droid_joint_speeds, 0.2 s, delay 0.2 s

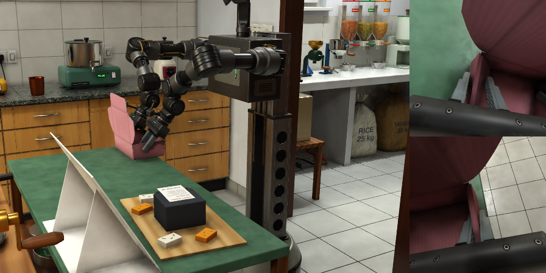R joints 95 10 -122 102 -59 -37 1, 590 -100 28, 58 0 -82, 0 -100 0, 9. L joints 97 18 -122 108 -47 -38 -3, 589 104 51, 59 -15 -79, 0 -98 19, 31. Torso joints 696. Base. Camera 1335 1938 618, -47 -84 -26, -87 49 0

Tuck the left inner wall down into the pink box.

[0.00, 0.00, 0.00, -0.01, 0.01, 0.00, -0.01, 0.94, 0.01, -0.35, -0.08, -0.22, -0.49, 0.20, 0.14, 0.81, 0.000, 0.000, 0.000, 0.00]
